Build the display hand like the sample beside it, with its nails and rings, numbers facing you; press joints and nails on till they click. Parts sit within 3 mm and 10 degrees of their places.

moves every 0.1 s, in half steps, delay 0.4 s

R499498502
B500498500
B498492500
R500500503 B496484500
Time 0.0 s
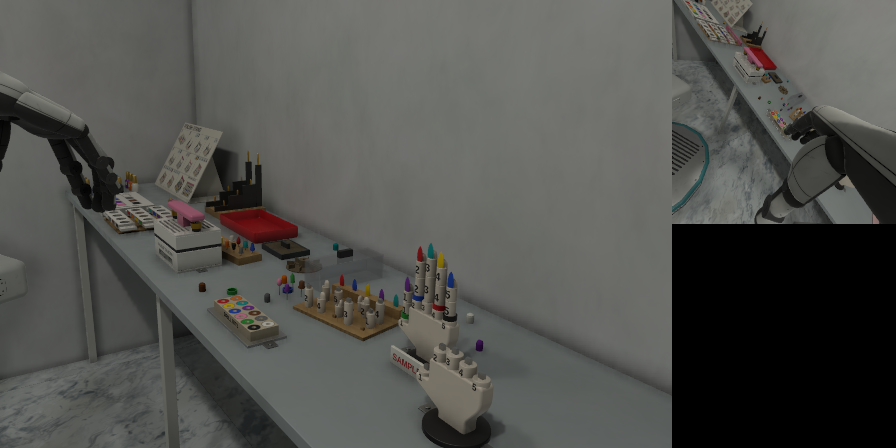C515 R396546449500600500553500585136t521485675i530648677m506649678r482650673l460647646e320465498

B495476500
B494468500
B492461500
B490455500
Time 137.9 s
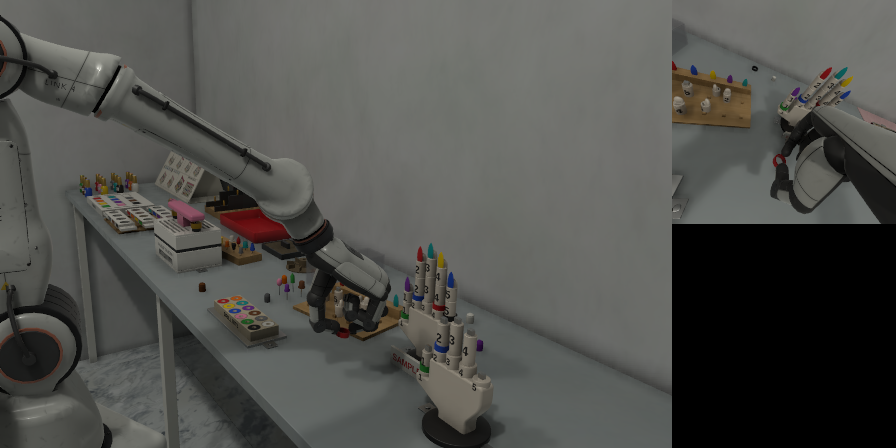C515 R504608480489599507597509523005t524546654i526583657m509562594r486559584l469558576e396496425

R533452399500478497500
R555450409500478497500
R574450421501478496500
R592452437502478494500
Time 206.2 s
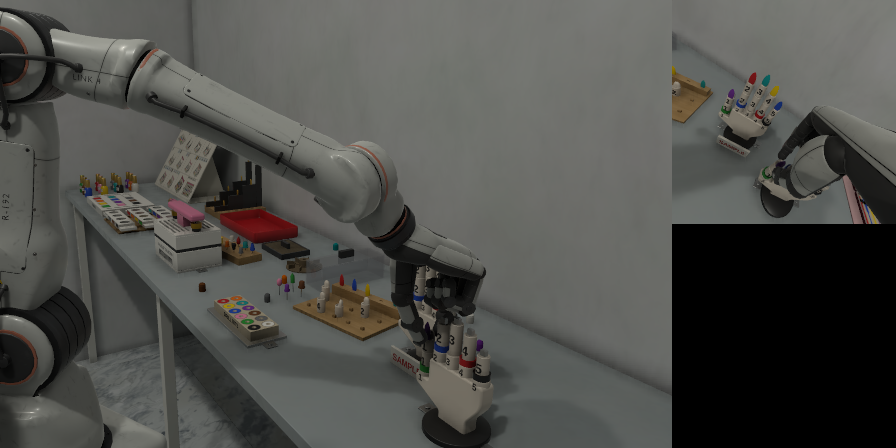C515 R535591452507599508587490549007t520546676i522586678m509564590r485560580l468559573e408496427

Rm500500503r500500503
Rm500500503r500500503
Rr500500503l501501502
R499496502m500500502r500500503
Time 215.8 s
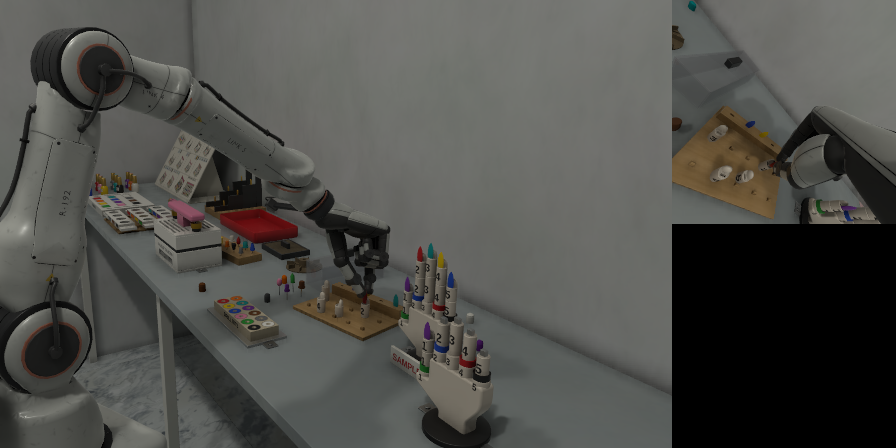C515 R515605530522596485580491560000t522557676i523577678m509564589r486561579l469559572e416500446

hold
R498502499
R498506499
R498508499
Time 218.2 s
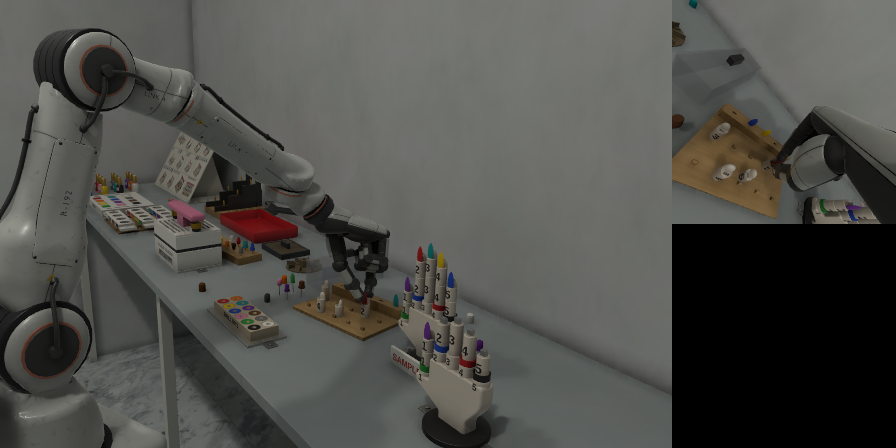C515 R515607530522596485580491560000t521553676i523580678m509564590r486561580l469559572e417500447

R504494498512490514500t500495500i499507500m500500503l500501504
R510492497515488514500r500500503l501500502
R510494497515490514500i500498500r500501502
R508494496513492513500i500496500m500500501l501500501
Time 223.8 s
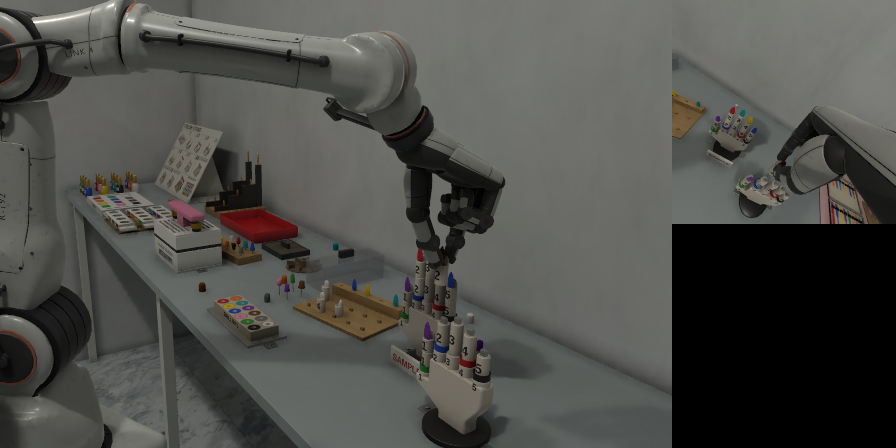C515 R538560448505600505585493552000t520552676i523580678m509564589r485561579l469559572e406496427

R497498500498500499500
hold
hold
R497506500506502499500
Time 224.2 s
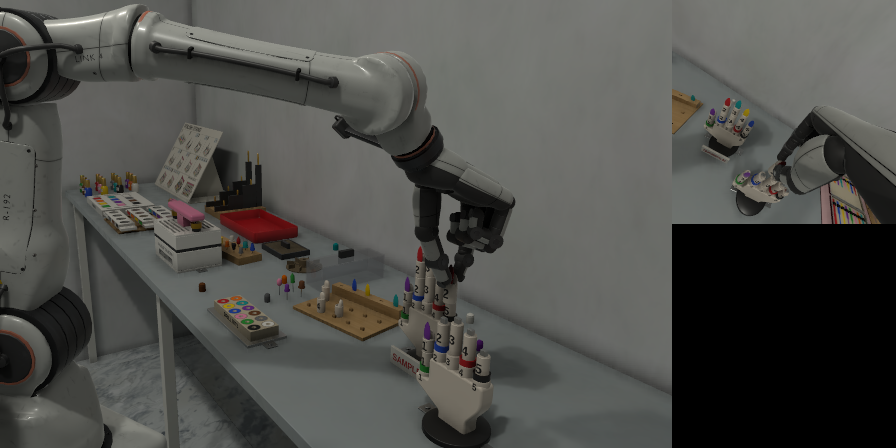C515 R540566446505600505586494551000t519552676i523580678m509565589r485561579l469559572e409496427

R493514499511504499500
R492520497510502500500
R494522498
R498520499
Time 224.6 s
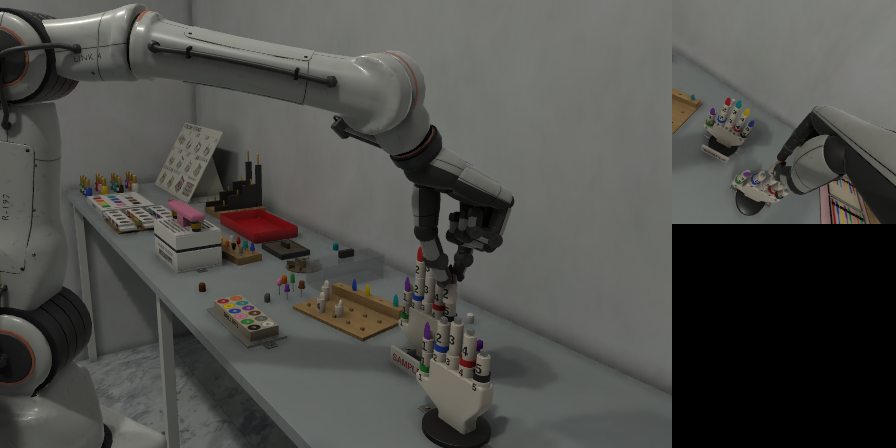C515 R540565446505600505586493551000t519552676i523580678m509565589r485561579l469559572e408496427

R500512500
R499508502
R497508500
R497508500
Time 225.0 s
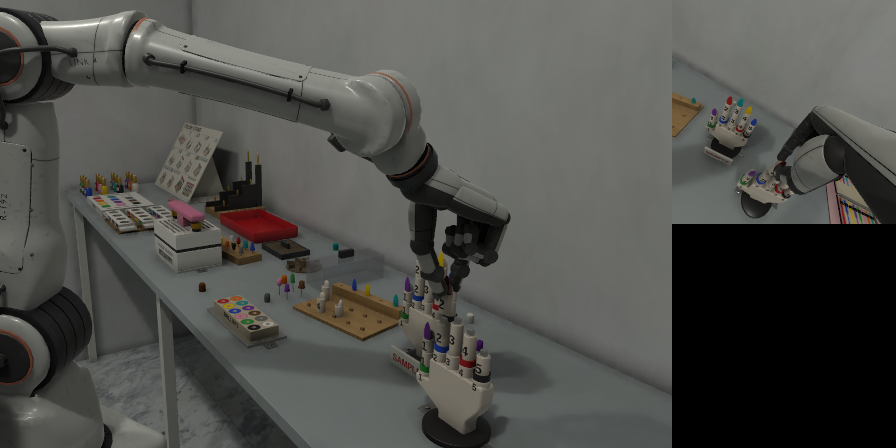C515 R539570446505599510587490549000t519552676i523580678m509565589r485561579l469559572e408496426

R500508500
hold
hold
R497508500
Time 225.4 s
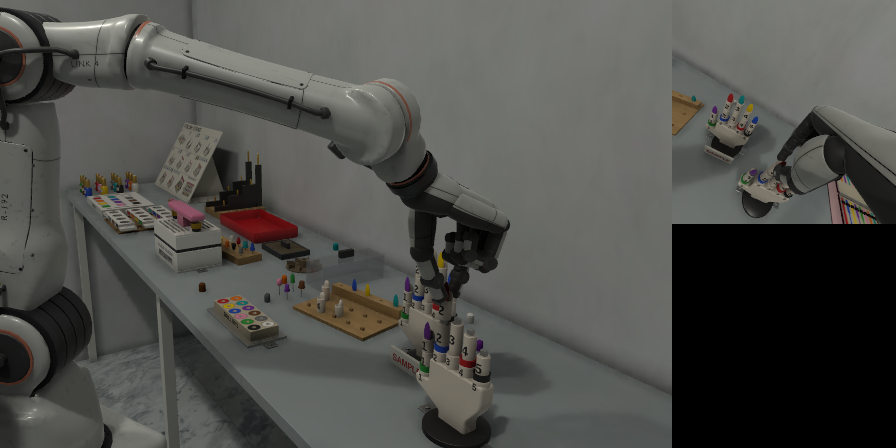C515 R539572446505599510587490549000t519552676i523580678m509565589r485561579l469559572e408496426

R497510500t502518494i503481493
R500512500
R500512500
R497510500500500500500
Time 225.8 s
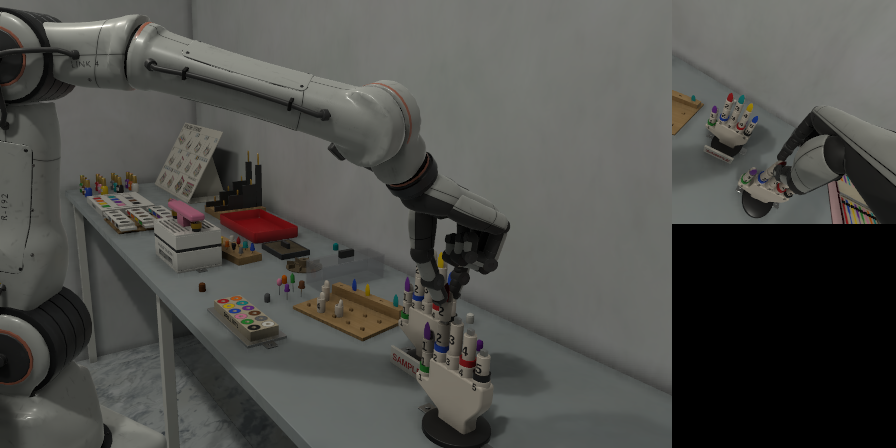C515 R539572446505599510587490549000t519552676i523580678m509565589r485561579l469559572e408496426

R497510500
hold
hold
R498514499
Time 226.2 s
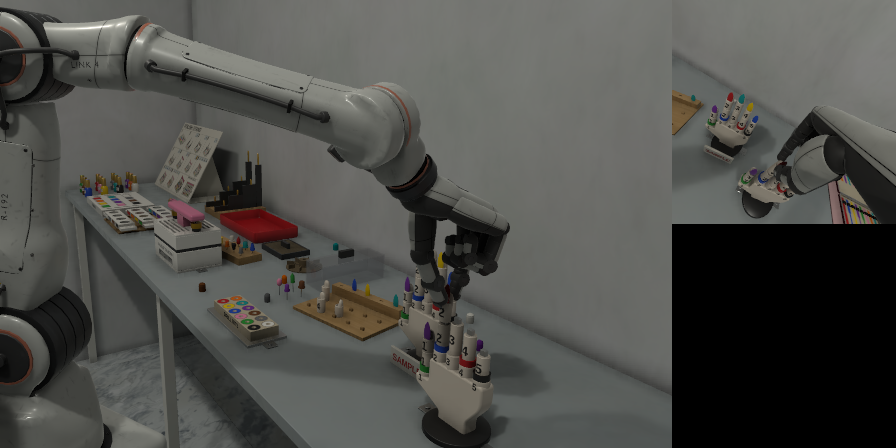C515 R539573446506599510587490549000t518552676i523580678m509564589r485561579l469559572e408496426

R497518500
R497522500
R497522500
R498522499
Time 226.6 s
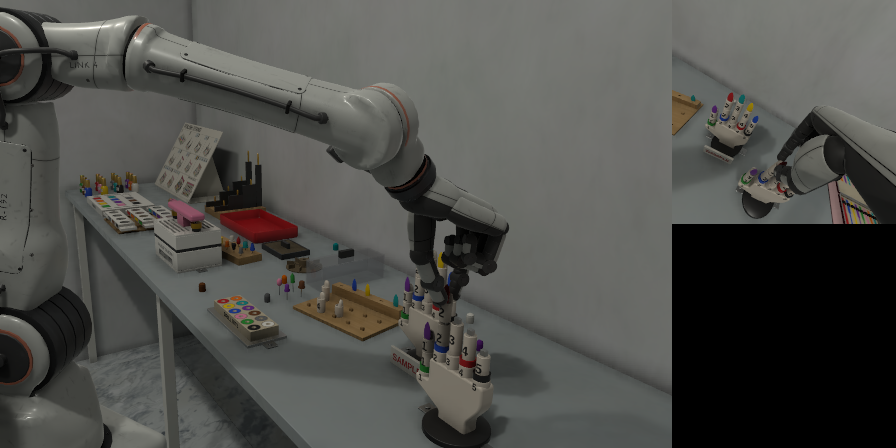C515 R539573446506599510587490549000t518553676i523580678m509564589r485561579l469559572e408496426

R498526499
Rt505518494i503482493
hold
R498518499
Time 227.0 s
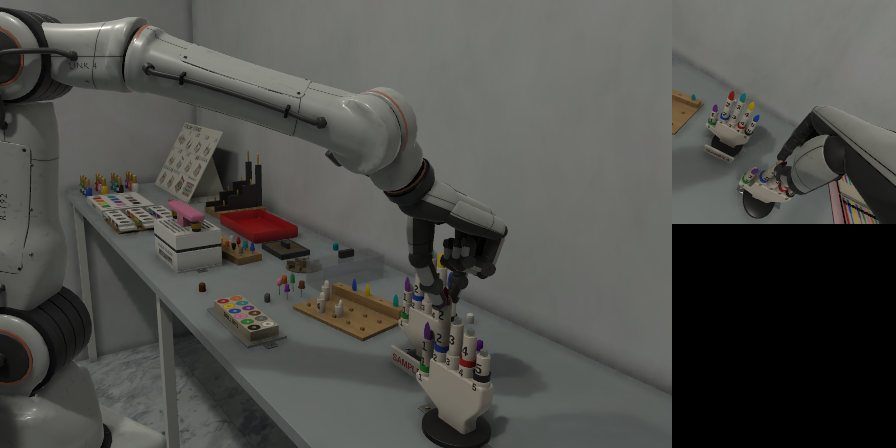C515 R539574446506599510587489549000t518553676i523580678m509564589r485561579l469559572e408496426

R500512500
R500506500
R500502500
R500502500
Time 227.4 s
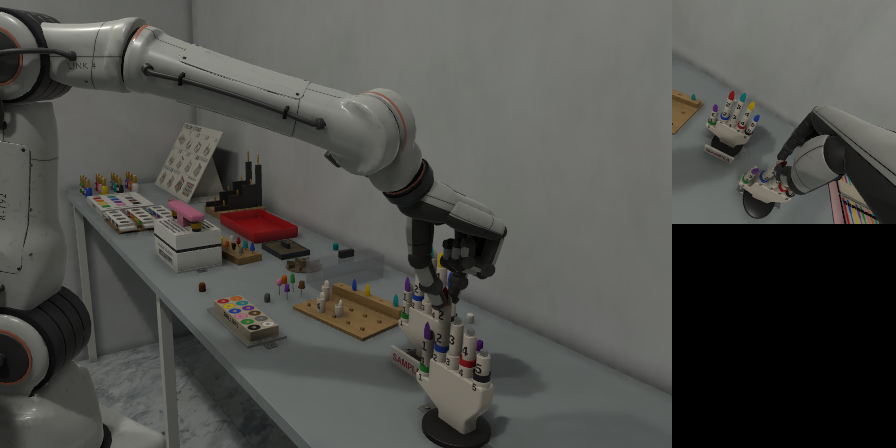C515 R539574446507599510586489549000t519553675i523581678m509565589r485561579l469559572e408496426

R500502500
hold
hold
Rt502509497i501491497
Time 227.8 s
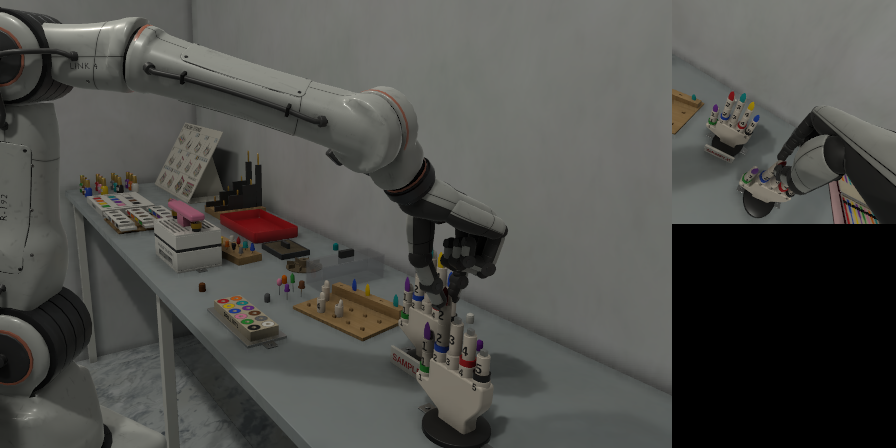C515 R539574446506599510587490549000t519553675i523581678m509564589r485561579l469559572e408496426

Rt499500500i500499500
Rt500499500i500501500
Rt501499500i500502500
Rt501499500i500502500
Rt500498500i499503500
Rt501494500i499506500m500497504r500500504l501498505
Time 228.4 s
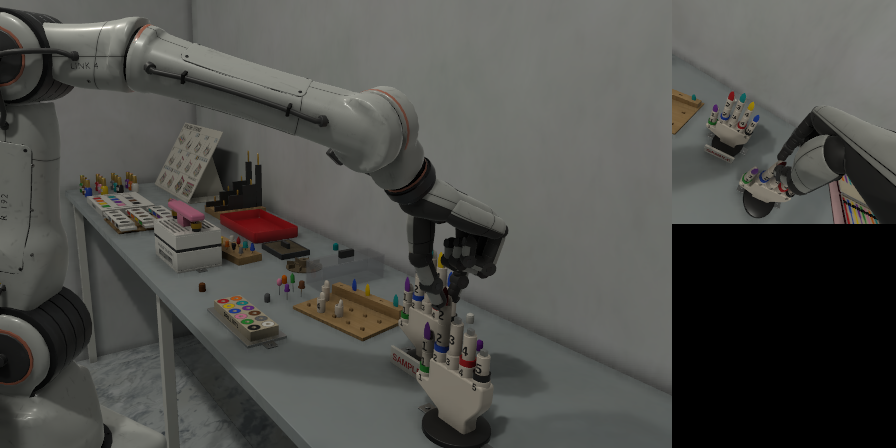C515 R539574446506599510587490549000t518551676i523581678m509564589r485561579l469559572e408496426

Rt502493500m500499505r500498505l500498505
Rt502496500m500498510r500497510l501497508
Rm499501507l500499505
Rt501500501m499500504r500500505l500500504
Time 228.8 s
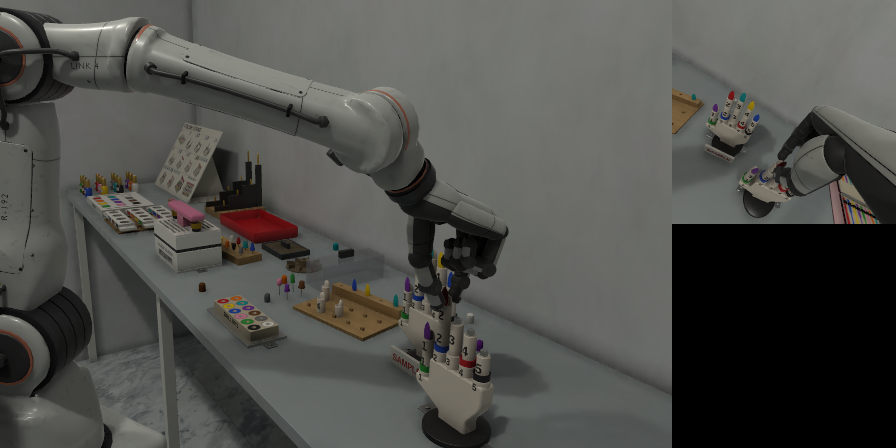C515 R539574446506599510587490549003t519549676i523584678m509564589r485561579l469559572e408496426

Rm500500503r500500503l501500502
Rm500500503r500500503l501500502
Rm500500503l501500502
Rm500500503r500499502l501500502
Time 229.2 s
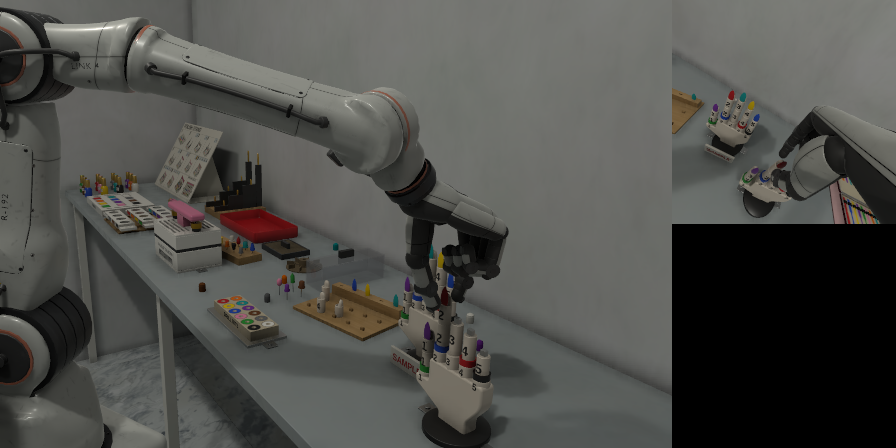C515 R539574446506599510587490549011t521544676i522589678m509562598r486557589l469556580e408496426

R498490499m500500503
R498474499m500500503r500500501l501499501
R499456502t500506500i500496500
R499438504
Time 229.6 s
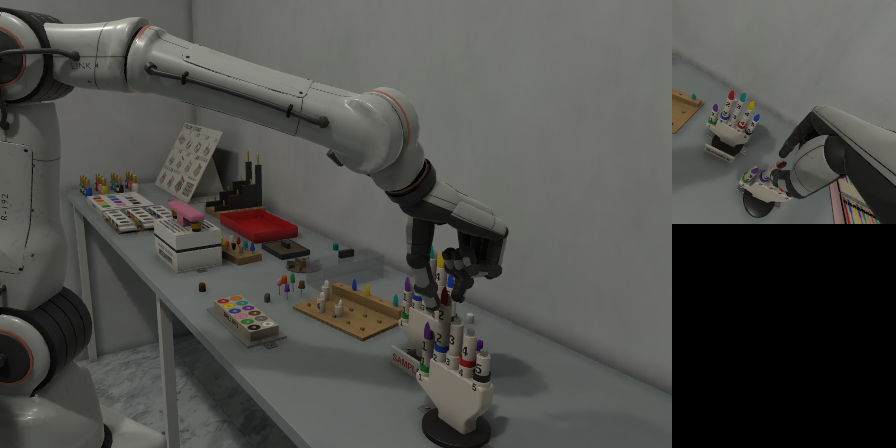C515 R539574446506599510587490549011t521543677i522590678m509562602r486558593l469556583e408496426

R493436512i500496500
R485444526498500499500t500505499i500496499r500500499
R477462543497500498500t501514496i502487496m500500496r500500496l500501497
R472482556494498498500t500503499i500498499m499500500r500500499l500500499
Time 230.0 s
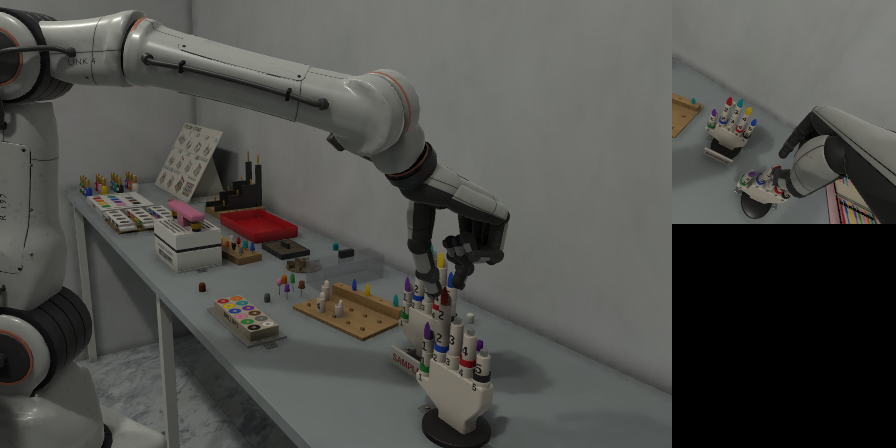C515 R539567446506599510587490549007t521546677i522588678m509562605r486557594l470555585e407496426

R467500573494498498500t501507498i501493498m500500498r500501498l500500498
R462514592492496497500t500492502i499506502m500500502r500500502l500500502
R460522611491496493500t500493502i499505502
R464524622489496491500
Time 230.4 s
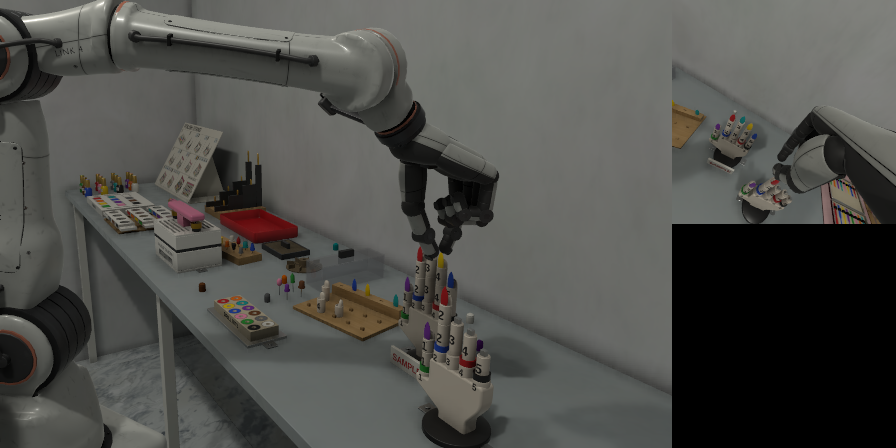C515 R535557453507599508586490549000t522557675i523578676m509562603r486557592l470556583e403496427

R472526628488494493500
R481526629488494493500
R489530628491494493500
R497534624491494493500
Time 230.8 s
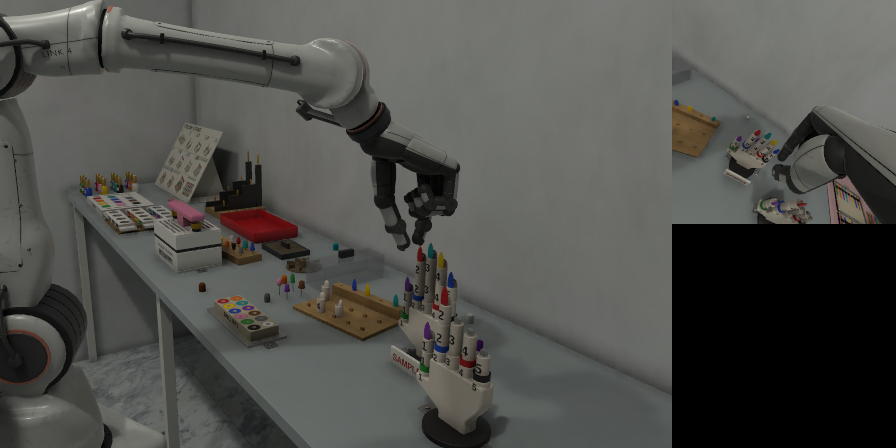C515 R528561473510599501585491552000t522551676i523582678m509562605r486557594l469556584e396496426

R508546615492496494500
R512560603494496495500
R516576588494496495500
R518590577496496495500
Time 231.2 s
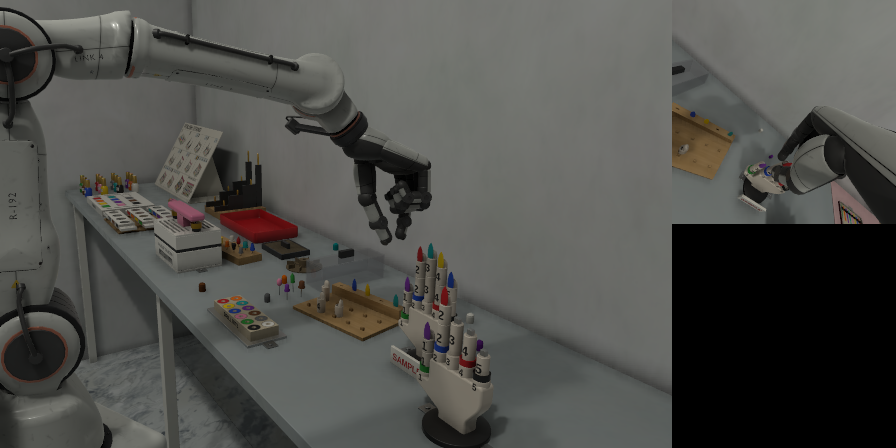C515 R524566497515599493583492555001t522550677i522583678m509562605r486557594l469556585e402496428

R519590567498498496500
R518580555
R515562537500500497500
R508544516
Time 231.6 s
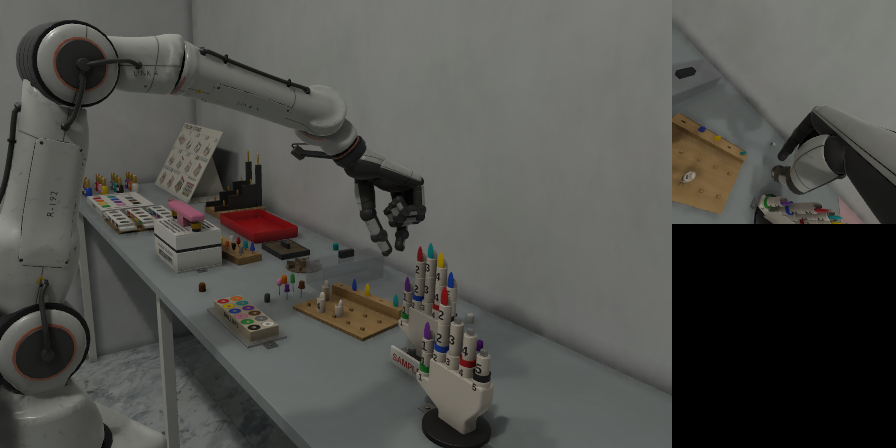C515 R527578520519597485581493558001t522550677i522583678m509562605r486557594l469556585e415498440

R504526501
hold
R501502496
hold
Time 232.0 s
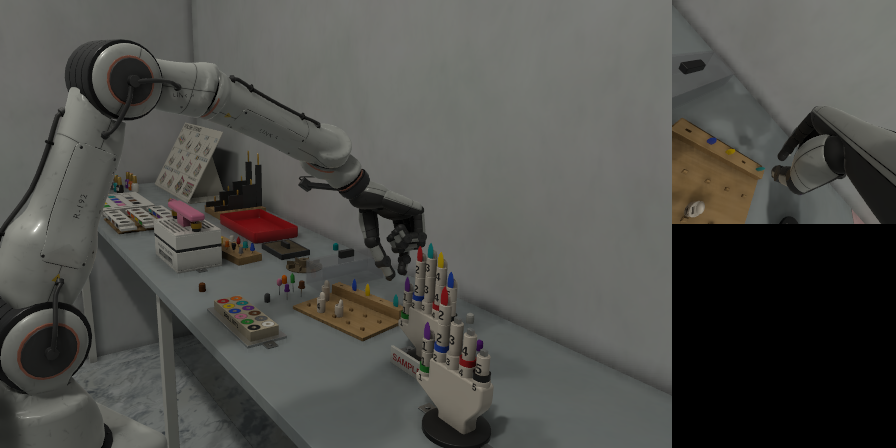C515 R531597534521596483580493560001t522550677i522583678m509562605r486557594l469556585e424503451

hold
hold
hold
R501498496
hold
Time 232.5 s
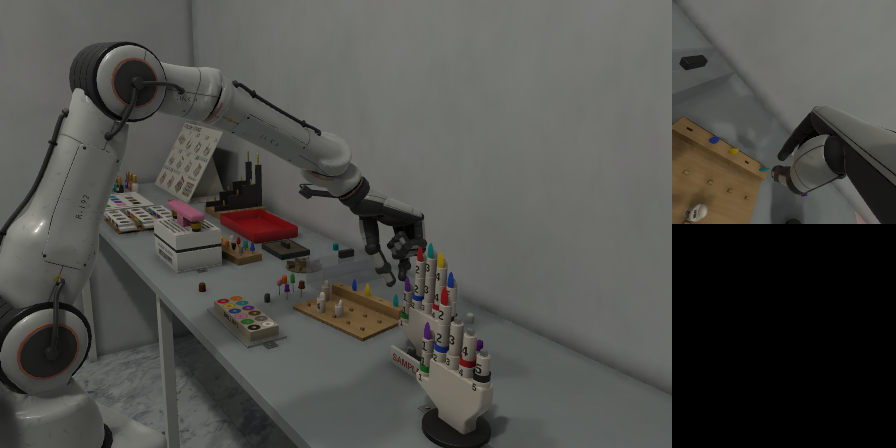C515 R531599534521596483580493559001t522550677i522583678m509562605r486557594l469556585e425503452

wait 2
R500508497500502500500
R500518497500504500500
R498524499500506500500
R497520498
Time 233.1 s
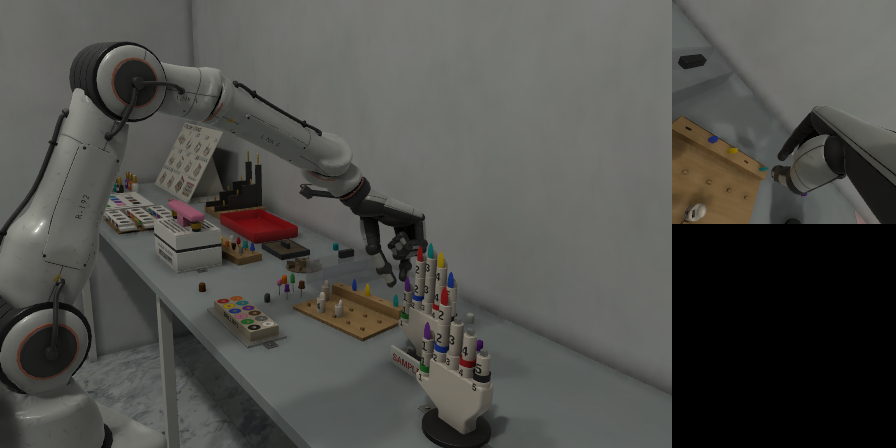C515 R532599533521596483580493559001t522550677i522583678m509562605r486557594l469556585e425503452

R497524498501502498500
R500524497
R500520497
R498510499500500500500
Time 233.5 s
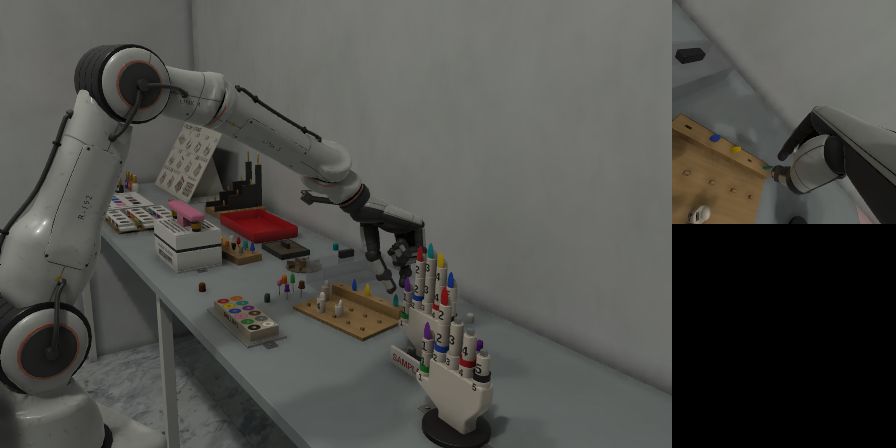C515 R532603533520596483582493557001t522550677i522583678m509562605r486557594l469556585e426504454

hold
hold
hold
Rt499506500i500497501
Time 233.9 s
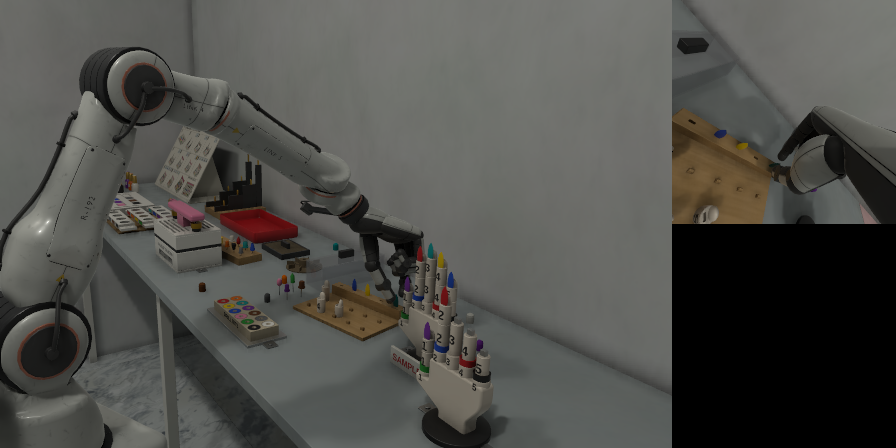C515 R532608533521596483582492556001t522550677i522583678m509562605r486557594l469556585e427505455

hold
Rt500506500i501495500
Rt500505500i501493500
Rt500501499i500497499
Rt501504498i501494497m500500499r500500499l501500499
Rt501508497i501492496m500499495r500500496l501501496
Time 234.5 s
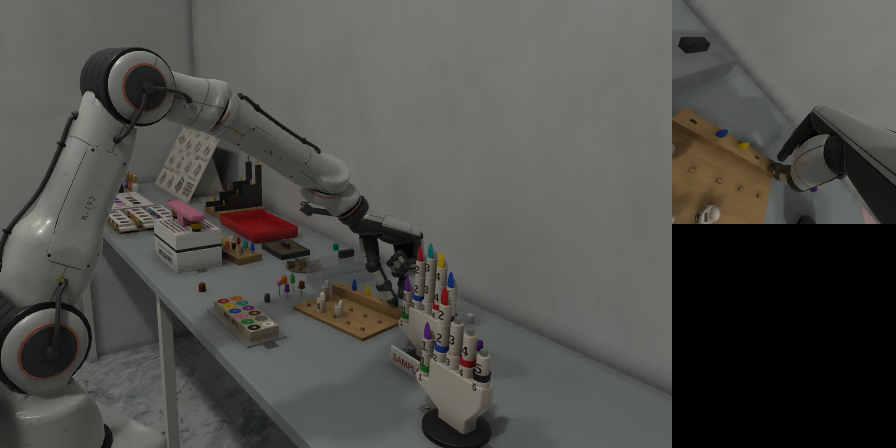C515 R532609533521596483582492556000t521554677i522581679m509562605r486557594l469556585e427505455

Rt501509497
Rm500500495r500500496l501501496
R500490497m500500495r500500496l501501497
R500478497i501492498r500501496l501501497
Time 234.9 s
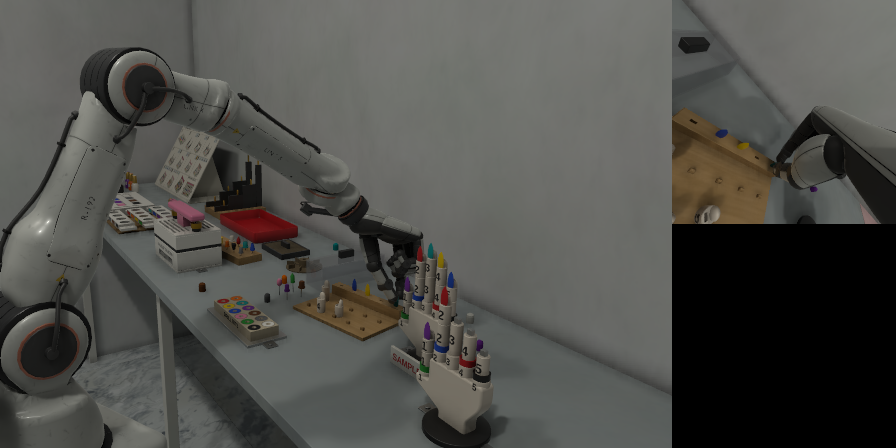C515 R532609533521596483582492556000t521556676i523577678m509562605r486557594l469556584e427505455

R494464501m500500496r500501496l500501497
R488452506m500500496r500501496l500501497
R475452513
R461464518m500500496r500501496l500501497
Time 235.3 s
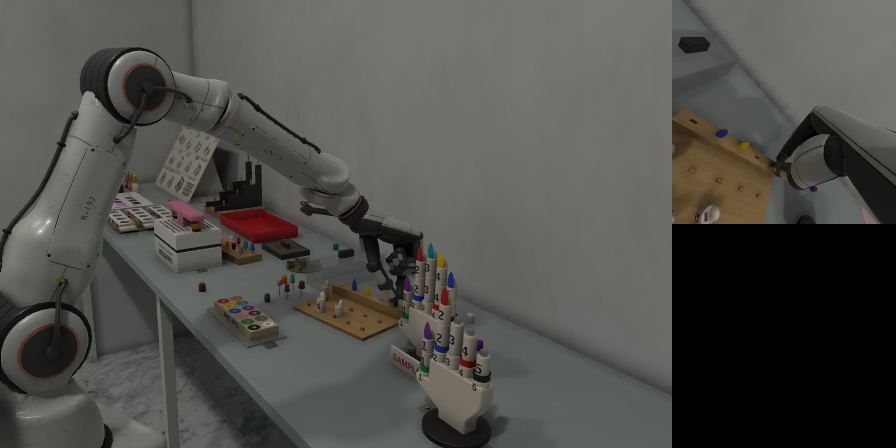C515 R532608533521596483582492556000t521558676i523577678m509562598r486557588l470557579e427505455

R445476526
R427482535499498502500m500501497r499501497l500501497
R414486542
R409488546500498500500m500502498r499502499
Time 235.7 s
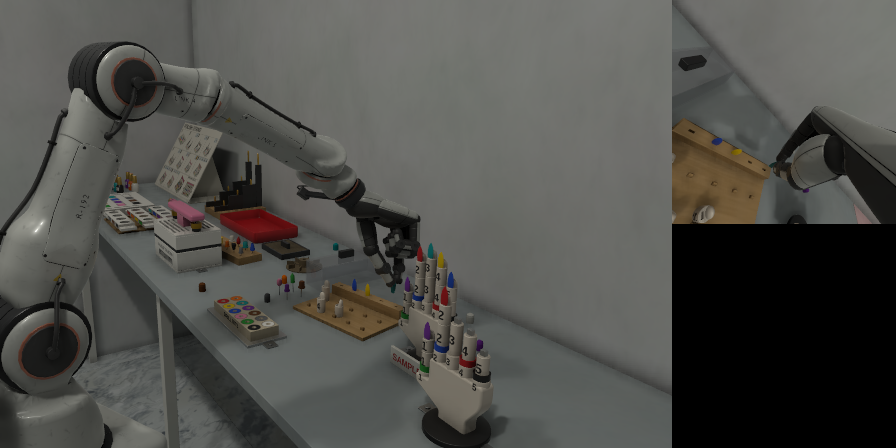C515 R530600534521596483582492556000t521557676i523577678m509562594r486558584l470559576e424503453

R414488542500498500500
R427492535499498502500
R444502527500498503500
R460516519500498503500
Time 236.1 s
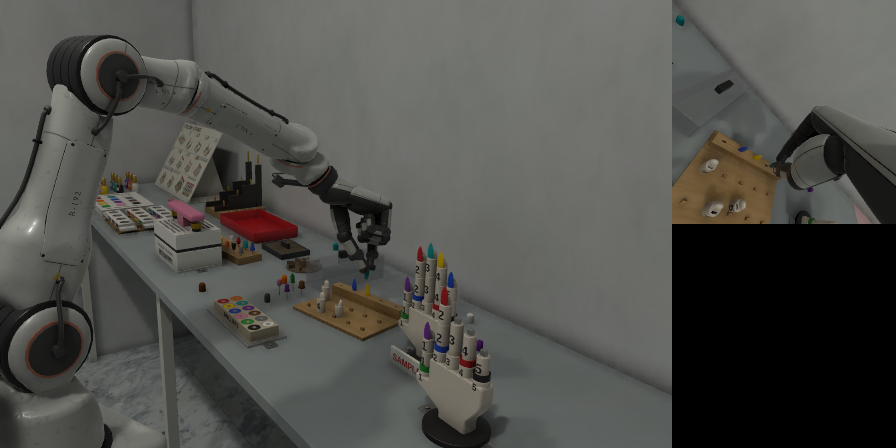C515 R514595542521596483582492557000t521557676i523577678m509563590r486559580l469560572e418501452

R474524510
R488526506
R494520501
hold
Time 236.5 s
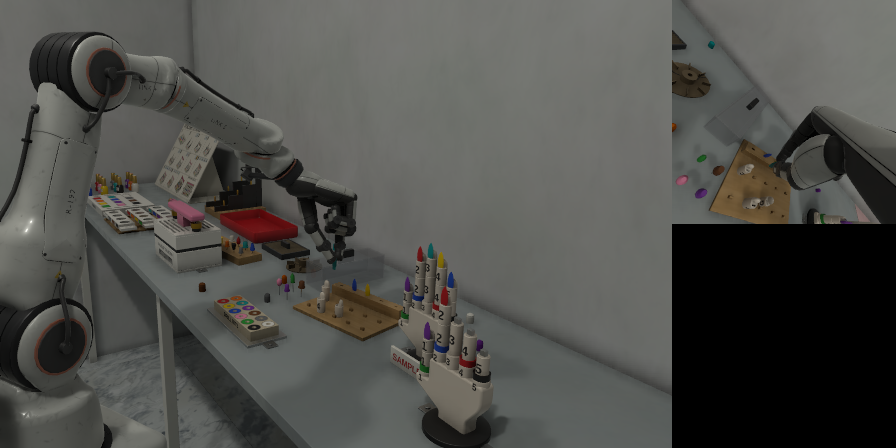C515 R498594551522596483581492558000t521557676i523577678m509564589r485560580l469560572e413501452

R500500497
hold
hold
R499504494504498495500
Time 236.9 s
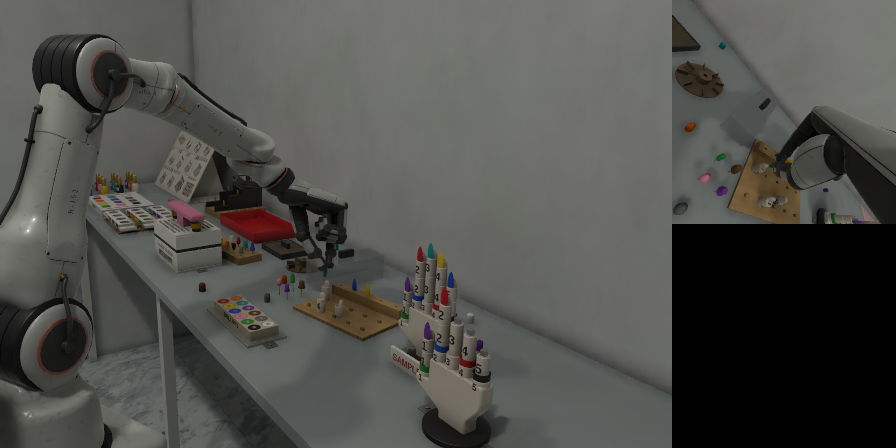C515 R494599553521596483581493559000t521557676i523577678m509564589r485560580l469560572e413501454

R496510492508496493500
R493514492
R495514496
R500512500
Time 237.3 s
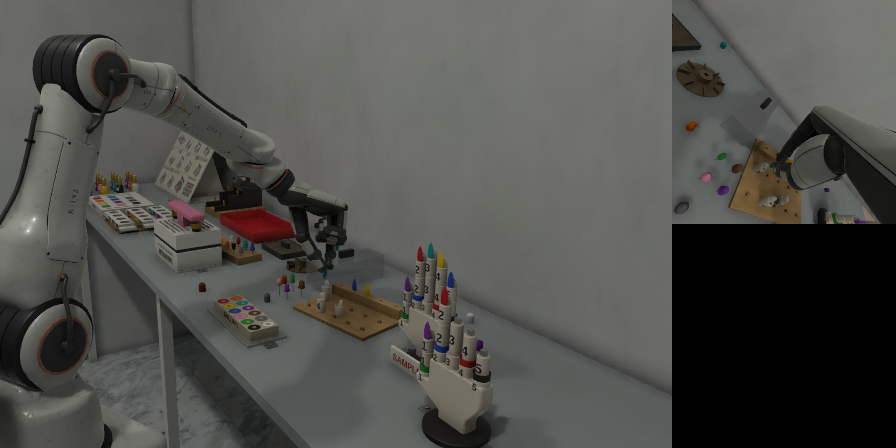C515 R494600553521596483581493559000t521557676i523577678m509564589r485560580l469560572e413501454

R501508498
R500506497
R500506497
R500504497
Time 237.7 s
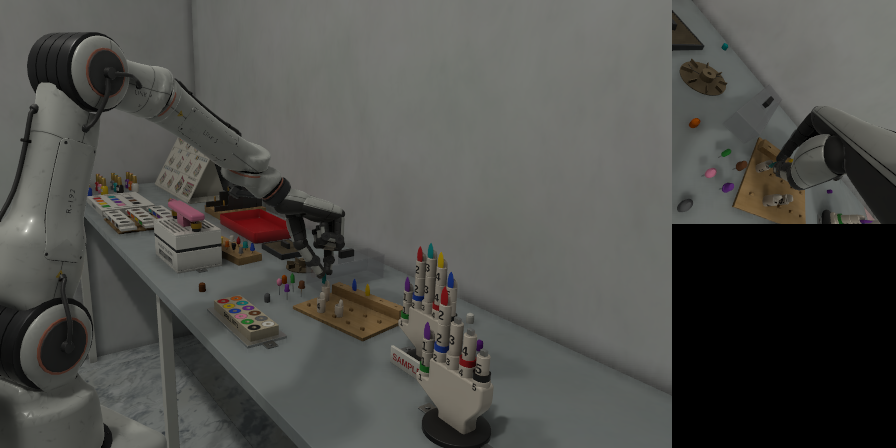C515 R494603552524596487579488560000t521557676i523577678m509564589r485560580l469560572e413501453

R500504497
hold
hold
R500496497
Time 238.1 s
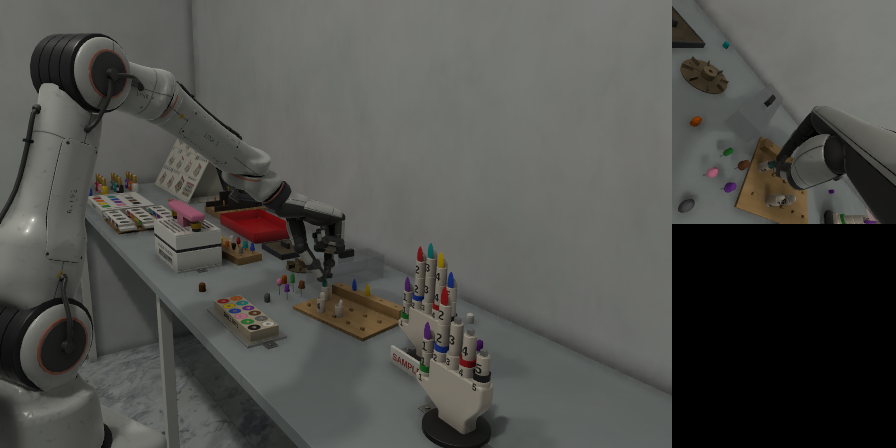C515 R494605552524596487579488560000t521557676i523577678m509564589r485560580l469560572e413501453

R500486497
R500474497
R498468499
R500478500
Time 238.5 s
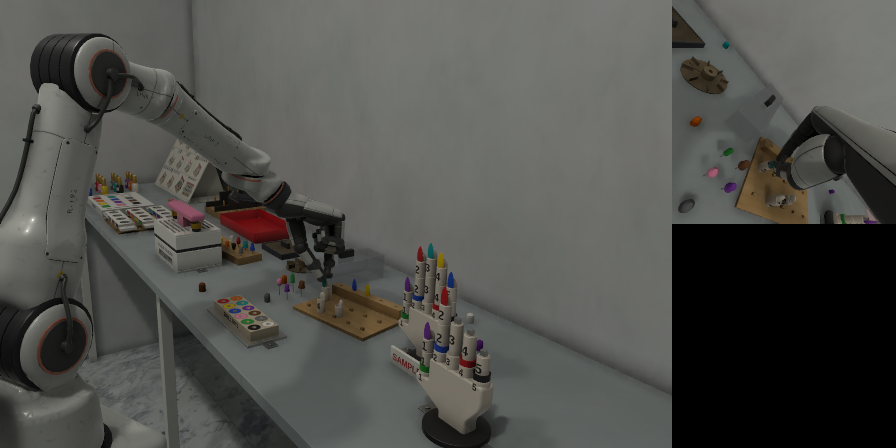C515 R494605552524596487579488560000t521557676i523577678m509564589r485560580l469560572e413501454

hold
hold
R500498497
R500498497
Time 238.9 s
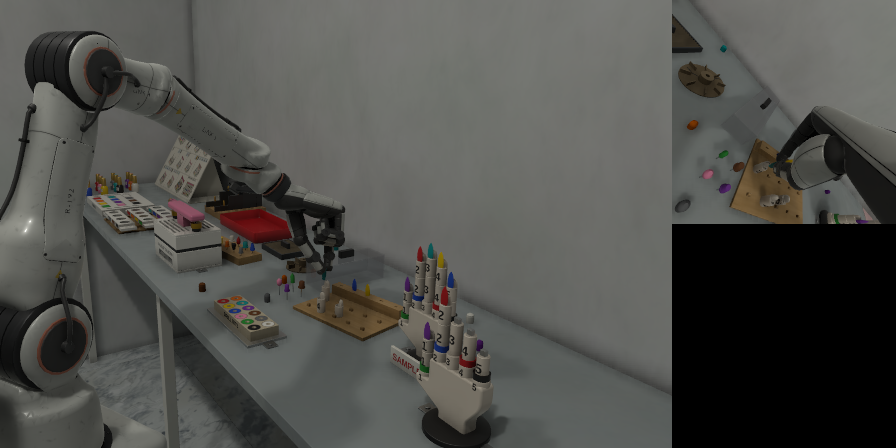C515 R494600552524596487579488560000t521557676i523577678m509564589r485560580l469560572e412500452

R501504496503498500500
R504512495504496498500
R502516497504498498500
R500516497
R500512497
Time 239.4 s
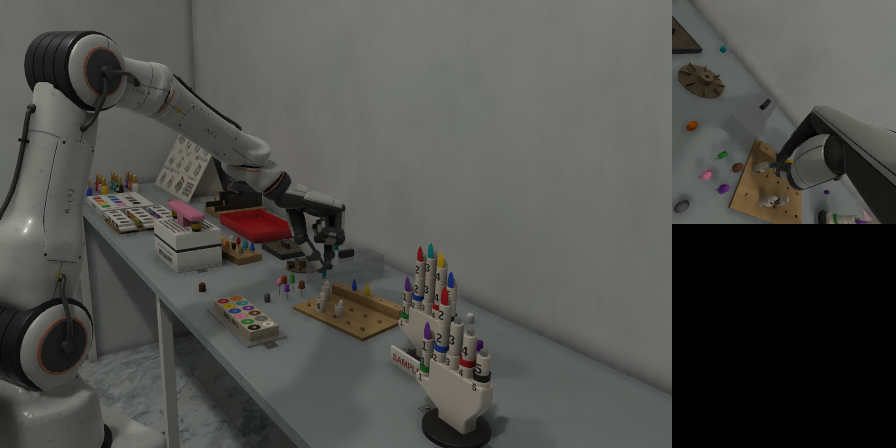C515 R494600552524596487579488560000t521557676i523577678m509564589r485560580l469560572e412500452

R500508497
R500506497
R498506499
R498504499
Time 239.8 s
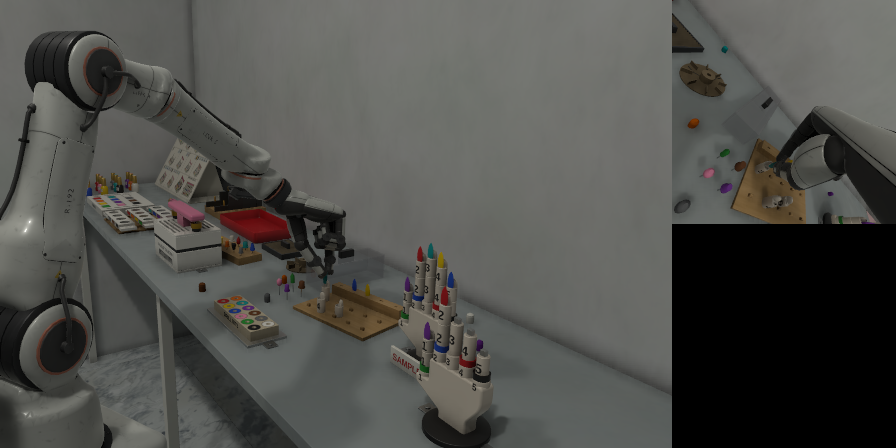C515 R494603552525596489578486560000t521557676i523577678m509564589r485560580l469560572e412500452

R500506497
hold
hold
R500498497
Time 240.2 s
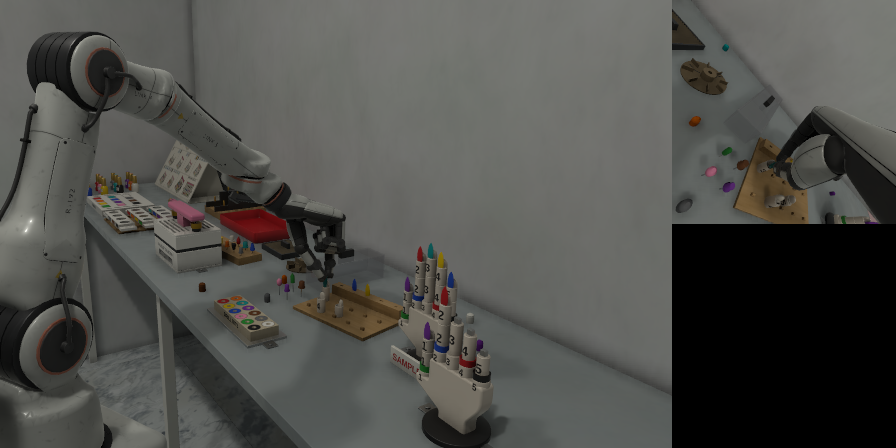C515 R494605552525596489578486560000t521557676i523577678m509564589r485560580l469560572e413501452

R500488497
R501476498
R501468498
R500478497
